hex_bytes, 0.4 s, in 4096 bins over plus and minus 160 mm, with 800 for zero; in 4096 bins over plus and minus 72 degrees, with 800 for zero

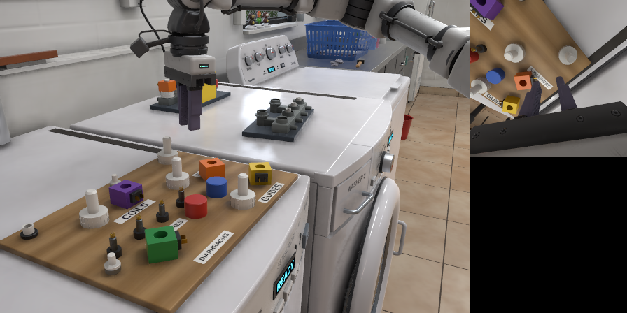R -83 217 738, -2 100 -2, -53 0 85, 28. Base. Camera 317, 0 36 93, 100 0 0

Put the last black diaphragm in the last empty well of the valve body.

C7165882D7E3803981BF6800800800
